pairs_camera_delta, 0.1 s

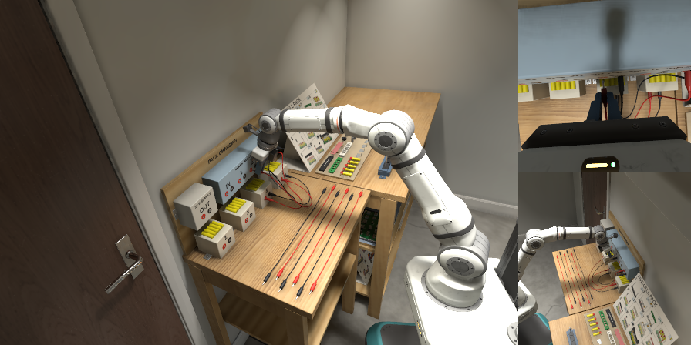R 2 -9 1189, -18 71 68, 51 -53 68, 9. Base. Camera 821, -12 -83 -55

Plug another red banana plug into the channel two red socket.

position x=-8 y=-1 z=+5 grip=-9 | base forward=+0 left=+0 turn_left=+0.0
